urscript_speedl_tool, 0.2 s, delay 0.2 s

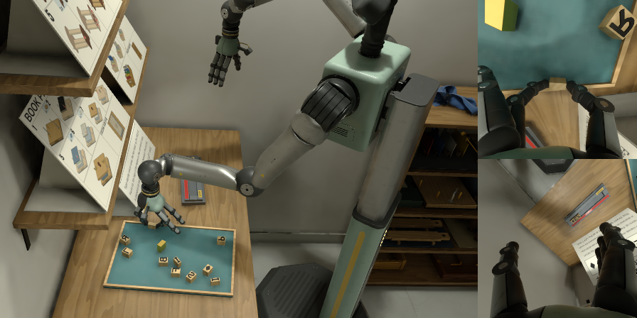R 25 780 1535, 0 100 0, -54 0 -84, 126, tips 0 -75 145, 23 74 147, 0 74 147, -23 74 147. L -202 1172 1131, 0 100 1, -98 0 19, 26, tips 0 24 145, 23 -100 131, 0 -21 147, -23 -102 129. Base. Camera 1205, 5 61 79, 100 -9 0

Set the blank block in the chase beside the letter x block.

speedl(in_tool([0.000, 0.000, 0.000, 0.00, 0.00, 0.00]), a=5) # right
rq_move(0) # right
set_thumb([0.000, 0.000, 0.000]) # right
set_index([0.000, 0.000, 0.000]) # right
set_middle([0.000, 0.000, 0.000]) # right
set_ring([0.000, 0.000, 0.000]) # right
speedl(in_tool([-0.001, 0.002, -0.036, 0.00, 0.00, 0.00]), a=5) # left
rq_move(239) # left
set_thumb([0.000, -0.027, -0.012]) # left
set_index([0.000, 0.032, 0.027]) # left
set_middle([0.000, 0.041, -0.019]) # left
set_ring([0.000, 0.020, 0.017]) # left
set_base([0.000, 0.000, 0.00])
